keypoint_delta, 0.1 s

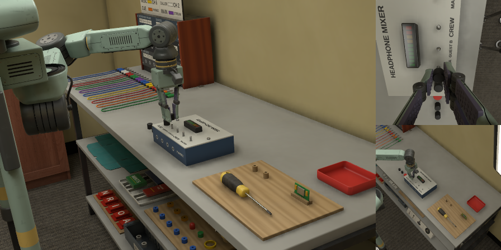R -91 468 1402, 0 100 0, -89 0 -45, 18. Base. Camera 576, -3 34 94, 100 8 0

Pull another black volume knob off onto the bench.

R497490506493501497507501504
